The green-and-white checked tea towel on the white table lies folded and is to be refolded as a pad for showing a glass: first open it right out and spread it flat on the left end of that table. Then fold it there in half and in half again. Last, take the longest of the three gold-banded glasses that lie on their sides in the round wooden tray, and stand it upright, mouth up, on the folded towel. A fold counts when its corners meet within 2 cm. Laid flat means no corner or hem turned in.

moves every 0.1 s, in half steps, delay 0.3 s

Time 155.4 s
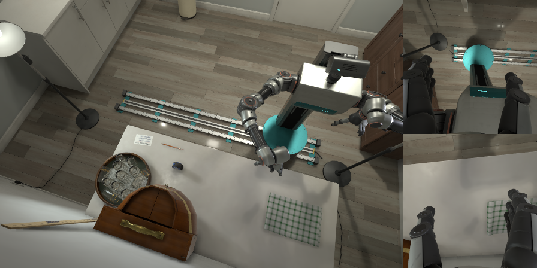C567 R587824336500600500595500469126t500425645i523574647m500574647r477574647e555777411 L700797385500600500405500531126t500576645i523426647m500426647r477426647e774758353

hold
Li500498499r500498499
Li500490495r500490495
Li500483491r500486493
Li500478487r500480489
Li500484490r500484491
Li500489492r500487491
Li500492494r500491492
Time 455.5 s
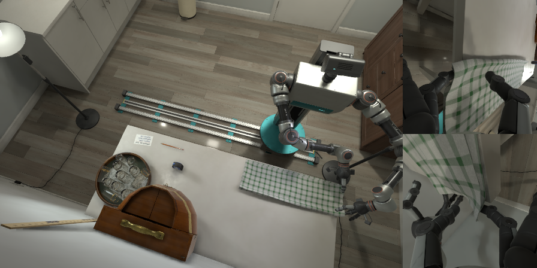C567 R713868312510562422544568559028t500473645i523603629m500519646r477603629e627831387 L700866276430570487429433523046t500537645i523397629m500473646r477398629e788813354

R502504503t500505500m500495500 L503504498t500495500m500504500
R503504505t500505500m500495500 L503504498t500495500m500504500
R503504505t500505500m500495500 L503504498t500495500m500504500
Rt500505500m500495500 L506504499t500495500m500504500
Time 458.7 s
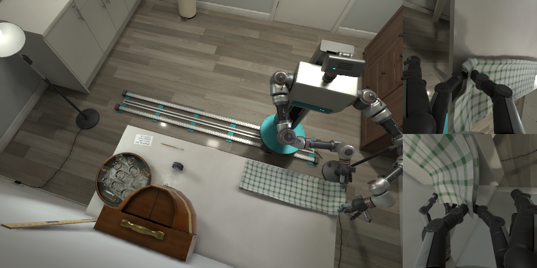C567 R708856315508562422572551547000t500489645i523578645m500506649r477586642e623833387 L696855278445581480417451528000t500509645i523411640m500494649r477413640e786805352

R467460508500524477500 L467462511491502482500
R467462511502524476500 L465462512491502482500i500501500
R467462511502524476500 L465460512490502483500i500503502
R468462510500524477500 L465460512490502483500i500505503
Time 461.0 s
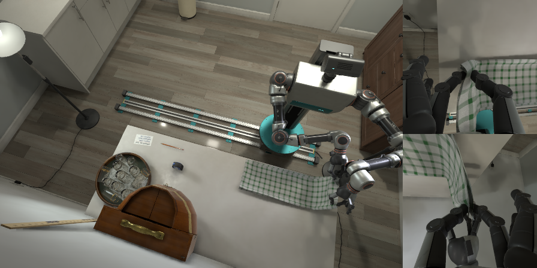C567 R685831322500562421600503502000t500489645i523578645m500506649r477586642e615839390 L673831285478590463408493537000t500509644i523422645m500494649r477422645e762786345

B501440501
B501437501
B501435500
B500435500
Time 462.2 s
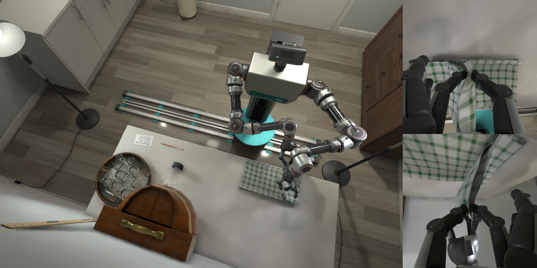C567 R616831344500561421600502502000t500489645i523578645m500506649r477586642e547839411 L604830307478590463407493537000t500509644i523422645m500494649r477422645e694786367

hold
hold
hold
hold
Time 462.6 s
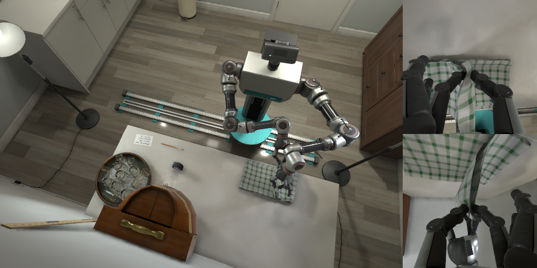C567 R610831346500562421600502502000t500489645i523578645m500506649r477586642e541839413 L598831309478590463407493537000t500509644i523422645m500494649r477422645e687786369

hold
hold
hold
hold
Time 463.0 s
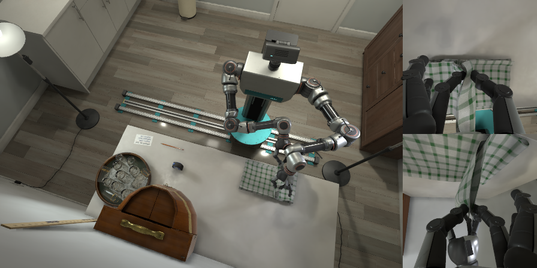C567 R610831346500562421600503502000t500489645i523578645m500506649r477586642e541839413 L598831309478590463407493537000t500509644i523422645m500494649r477422645e687786369

R492506502500506496500 L492506502498500497500
R484514505500512488500 L483514506496502493500
R475524508500518481500 L472522508495502489500
R470528511500522477500 L467528508493502485500
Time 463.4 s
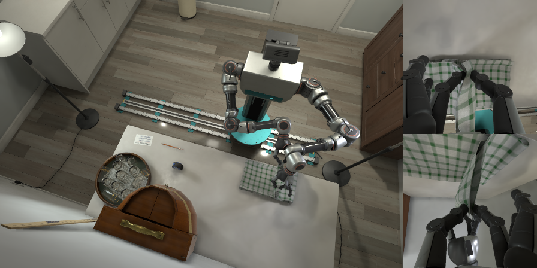C567 R610831346500562421600503502000t500489645i523578645m500506649r477586642e541839413 L598831309478590463407493537000t500509644i523422645m500494649r477422645e687786369

R467530511499526475500 L464530510492504484500
R467532511499526475500 L462530511492504484500
R468532513500526477500 L463530513492502484500
R465532512500526477500 L462530511492502484500
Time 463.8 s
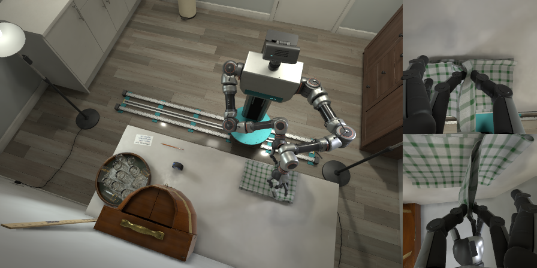C567 R605835347498562421599490490000t500489645i523578645m500506649r477586642e539846416 L593835310485590460408502539000t500509644i523422645m500494649r477422645e681787367

R465532512500526477500 L464532510492504484500e447500497
R467532511500526477500 L464532510493504485500
R468532513497526476500 L463532513493504485500
R466534514497526476500 L461532512492504484500
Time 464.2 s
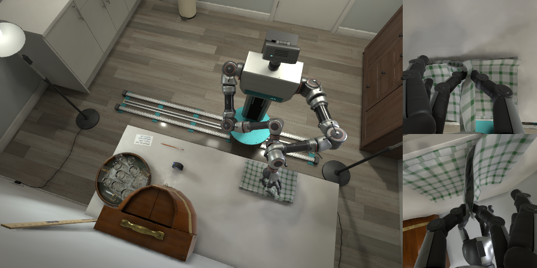C567 R597842350494562422591471471000t500489645i523578645m500506649r477586642e537855422 L585842312495589455410516540000t500509644i523422645m500494649r477422645e669788365

R463536513498526478500 L459532513493504485500
R462534511498526478500 L461534512495504484500
R463534513498528478500 L461534512495504484500
R463536513496526479500 L461534512493504485500e436512511
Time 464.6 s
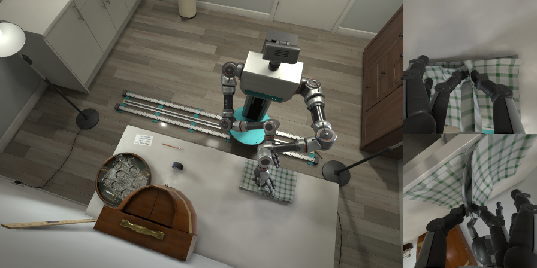C567 R589851353490563423575453452000t500490645i523578645m500506649r477586642e536866431 L576850315506587450414530542000t500509644i523422645m500494649r477422645e654790365

R467530511497522480500 L466528509494502487500e446512512
R473524509497520483500 L472522508497502490500e452512510
R481518507498514489500 L478518506498502492500e468508510
R487514506500510493500 L486514504497502495500
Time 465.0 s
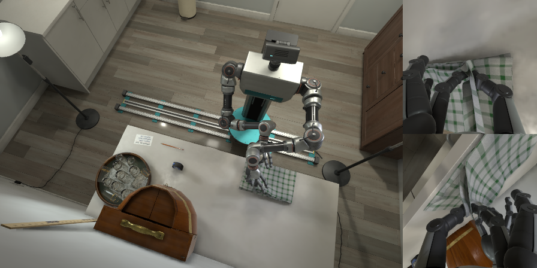C567 R581857355486564424557443442000t500489645i523578645m500506649r477586642e535872438 L569856317513584447419540543000t500509644i523422645m500494649r477422645e643793367

R493506504500506496500 L492506502
hold
hold
hold
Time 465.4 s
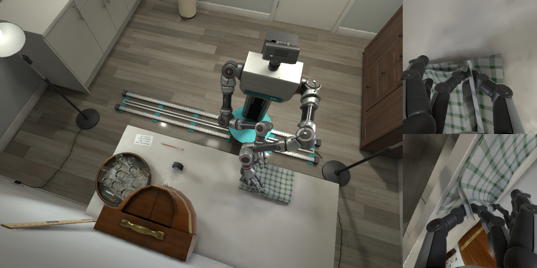C567 R576862357484564425544437436000t500490645i523578645m500506649r477586642e534876442 L564861318518582445423546543000t500509644i523422645m500494649r477422645e635795369

hold
R496502500499502498500 L496502500501500497500
R490504503498504497500 L490504503500500496500
R484506508496504498500 L483506506498500492500
R478508511493506497500 L481506507497500490500
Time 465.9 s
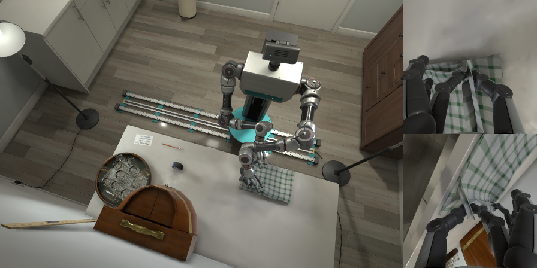C567 R576862357484564425543436436000t500490645i523578645m500506649r477586642e534876443 L563861318518582445423546543000t500509644i523422645m500494649r477422645e634795369

R477514509493506497500 L479510508497500490500
R482516509495504496500e477508521 L481512507497500490500
R485512507496502498500 L486512504497500490500
R489510505497502499500 L490510503
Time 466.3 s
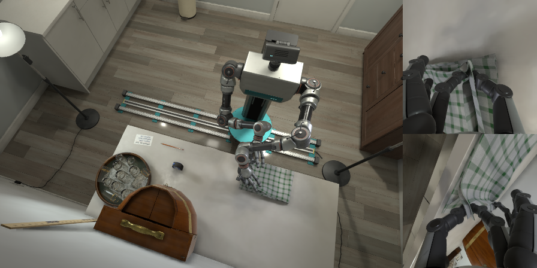C567 R573863358482562424540434437000t500490645i523578645m500506649r477586642e532878446 L560862320522580444425551543000t500509644i523422645m500494649r477422645e629796371

R495508503 L495506503499500498500
hold
hold
hold
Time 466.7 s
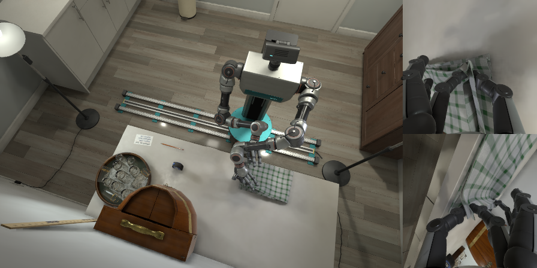C567 R569866359482560422537431438000t500490645i523578645m500506649r477586642e528880450 L557864321527577443428556542000t500509644i523422645m500494649r477422645e622799374

R500498500t500527484m500458468r500501499 L499498498t500475485m500543468
R500496500t500518490i500507497m500469479r500505497 Lt500484491i500494497m500531479r500493497
R500496500t500499497i500513493m500496493r500508494 L500496500t500502498i500484491m500505493r500487493
R500496500t500486500i500518489m500516498r500510493 L500496500t500515500i500480488m500485497r500482489
R499494503t500483500i500514491m500519498r500512490 L500494500t500518501i500482488m500482498r500486491
